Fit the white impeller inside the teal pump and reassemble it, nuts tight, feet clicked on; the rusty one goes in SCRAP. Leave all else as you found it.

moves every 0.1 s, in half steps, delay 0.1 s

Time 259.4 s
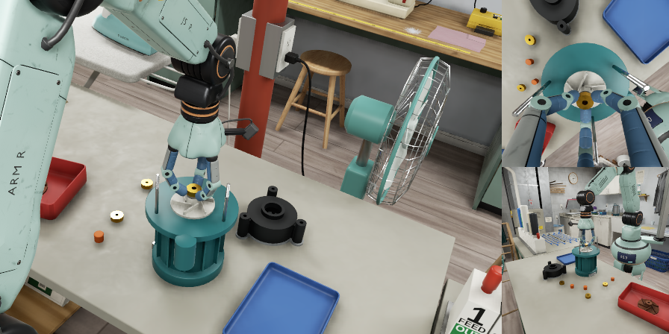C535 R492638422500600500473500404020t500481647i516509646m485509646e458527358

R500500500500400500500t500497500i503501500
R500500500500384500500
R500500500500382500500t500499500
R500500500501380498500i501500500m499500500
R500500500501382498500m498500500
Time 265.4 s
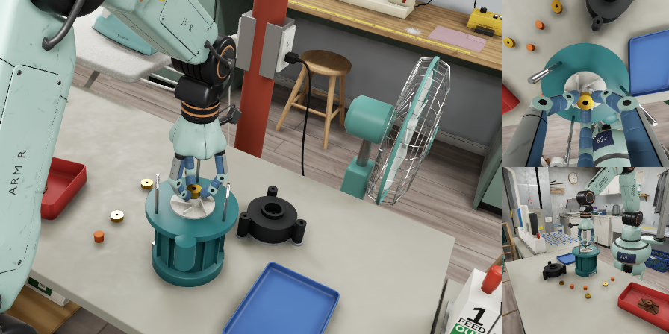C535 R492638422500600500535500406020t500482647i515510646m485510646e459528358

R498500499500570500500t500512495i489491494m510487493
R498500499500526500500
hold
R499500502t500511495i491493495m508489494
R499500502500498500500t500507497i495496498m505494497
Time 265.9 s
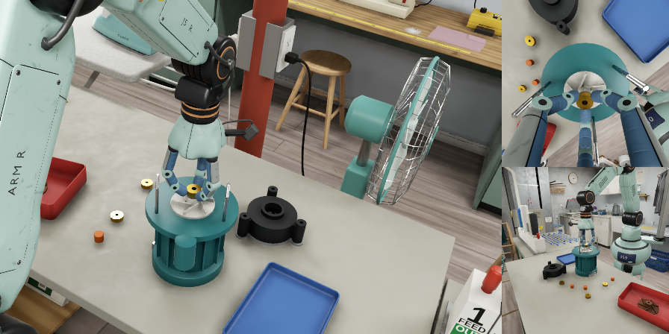C535 R492638422500600500471500404020t500481647i516509646m485509646e458527357

R499500502500488500500t500502499i498499499m502498499
R499502502500468500500t500499500i501500500m499500500
R500502500498432499500t500497500i503501500m497501500
R500500500498400499500t500496500i504501500m496502500
R500500500500384500500
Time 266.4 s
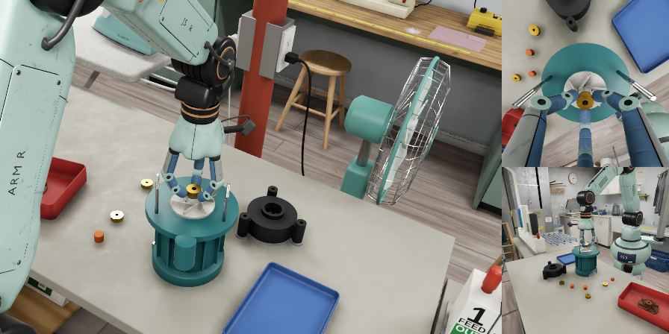C535 R492639422500600500497500400025t500479648i518511647m483510646e459527358

R500500500500380500500t500498500i501500500m499501500
R500500500501380498500t500499499
R500500500501382498500t500500499
R500500500498382499500
R502500501498382499500
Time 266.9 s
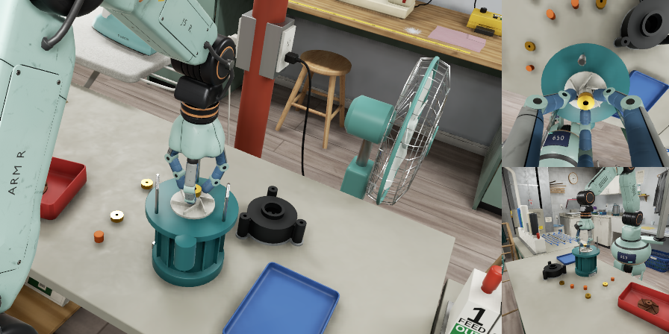C535 R492639422500600500582500443030t500476647i520511647m480511646e458527358

R500500500500380500500
R500500500500382500500m499500500
R500500500500382500500
R500500500500382500500i500501500
R500500500499382497500
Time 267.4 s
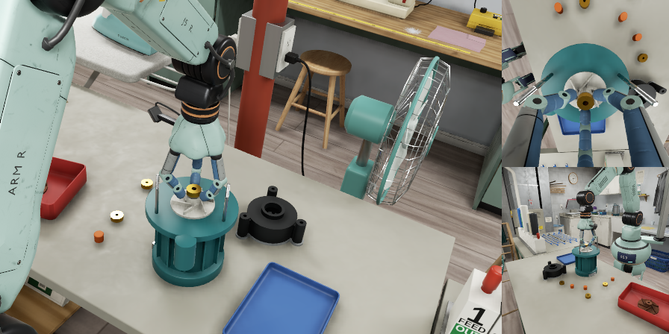C535 R492639423500600500582500557030t500476647i520511647m480511646e459528358

R500500500499380497500
R500500500500382500500
R500500500500382500500
R500500500500382500500
R500500500499380497500
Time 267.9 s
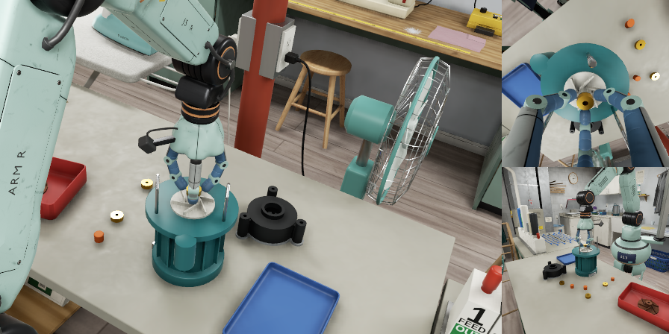C535 R492639422500600500486500599030t500476647i520512647m480511646e459527358

R500500500499382497500
R500500500500382500500
R500500500500380500500
R500500500501382498500
R500500500499382497500
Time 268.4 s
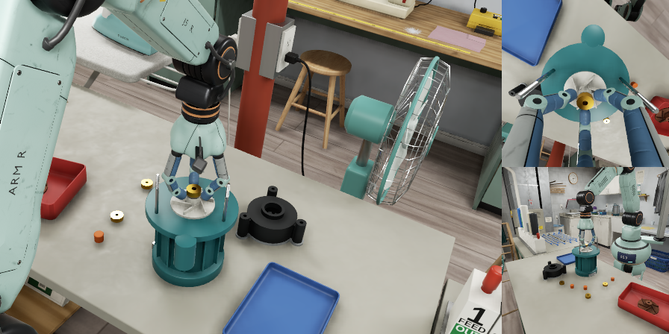C535 R492639422500600500405500531030t500476647i520512647m480511646e459528358

R500500500499380497500
R500500500500382500500
R500500500500390500500
R500500500500430500500
hold
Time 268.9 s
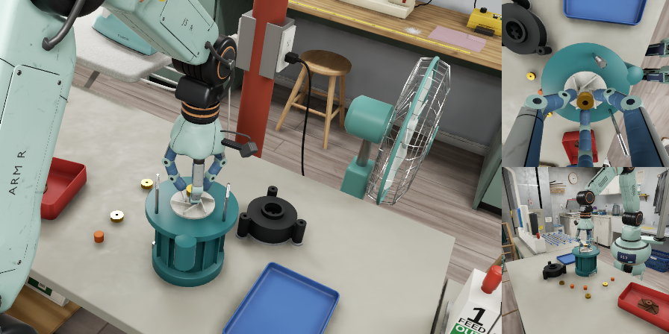C535 R492639423500600500428500431030t500476647i520512647m480511646e459528358

R501500498500496500500
hold
R500500500
Rt500505500i496497500m504498500
R500500500500502500500
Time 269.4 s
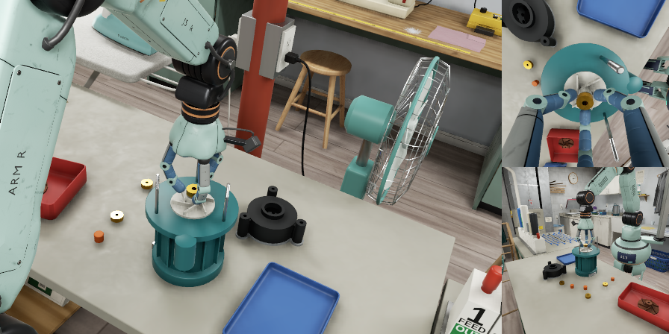C535 R492639422500600500436500423030t500477647i519512647m480511646e459527358

R500500500500506500500t500505500i496497500m504498500
R500500500500510500500t500499500i495497500m504498500
R500500500500518500500t500502499i498499499m501499499
R500500500500556500500t500506497i493496496m506497497
R500500500500598500500t500511495i488494493m511494494
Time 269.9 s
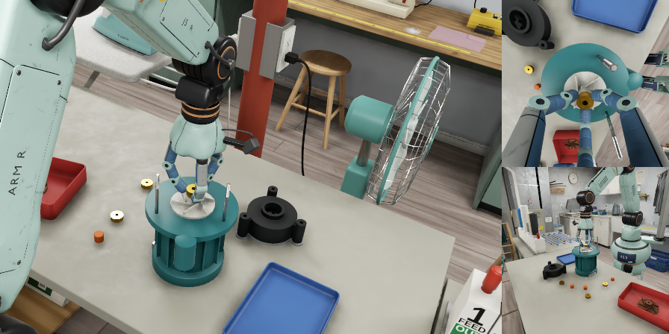C535 R492638422500600500430500428023t500479647i517509648m483510647e459527358

R500500500500616500500t500512495i485493492m513491493
R500500500500620500500
R499498502501620503500t500510496i485494493
R499498502501620503500i485495493
R500498500500620500500
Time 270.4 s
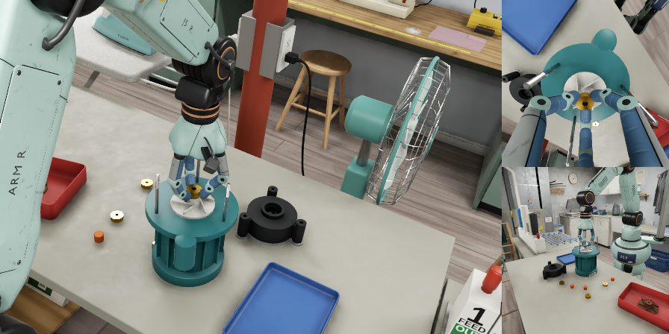C535 R492639422500600500405500532020t500482646i516508646m484510646e459527358

R500498500500622500500
R500500500500620500500
R500498500501618503500
R502498501501620503500t500509496m512490493
R502498501500620500500
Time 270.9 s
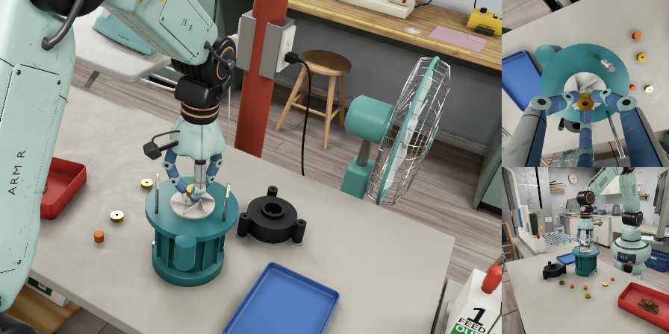C535 R492639422500600500488500599020t500482646i516508646m484510646e459527358

R500498500500618500500
R502498501500620500500i484495492
R503498499502622501500
R501498498502620501500
R501498498501620503500
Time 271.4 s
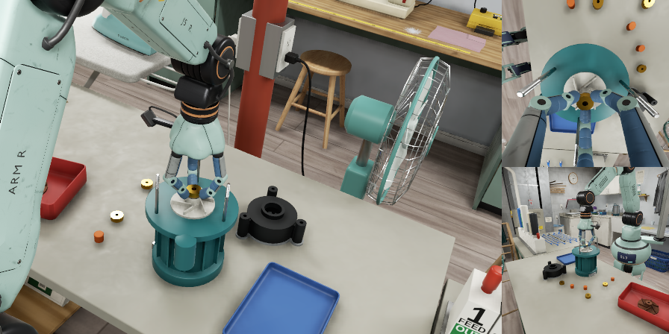C535 R492639423500600500584500555020t500482646i516509646m484509646e459528358

R501498498499620502500
R501498498500620500500
R501498498500620500500
R499498497500622500500i484496492m513490492
R499498497500620500500
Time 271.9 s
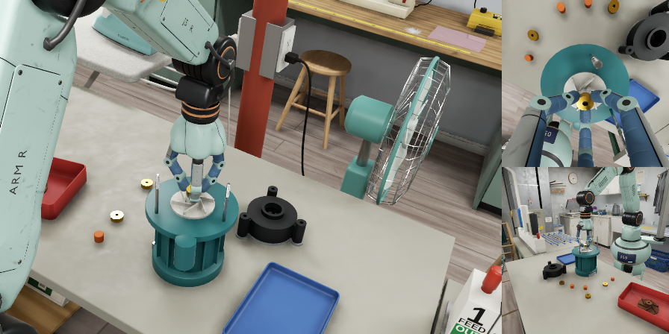C535 R492639423500600500586500448020t500482646i515509646m484509646e459528358

R499498497502620501500
R499498497502620501500
R499498497499620502500
R498498499499610502500
R498498499500572500500
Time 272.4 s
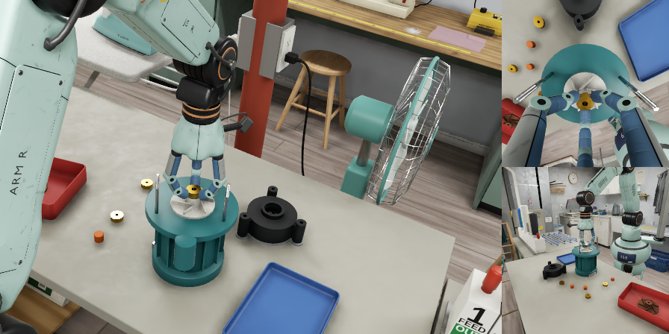C535 R492639423500600500492500400020t500482646i515509646m484509646e459528358

hold
hold
hold
R498498499500486500500t500505498i492498497m507495497
R498498499500466500500t500499500i499500500m501500500
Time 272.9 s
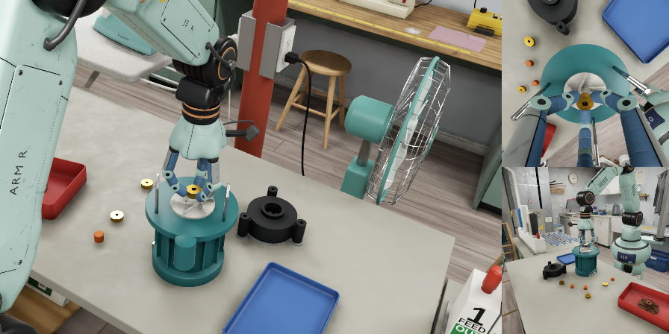C535 R492639422500600500472500404020t500482646i515509646m483509646e459528358

R498498499500432500500t500498500i502501500m498501500
R498498499500398500500t500497500i503501500m498502500
R498500499498384499500
R500500500499380497500
R500500500500380500500
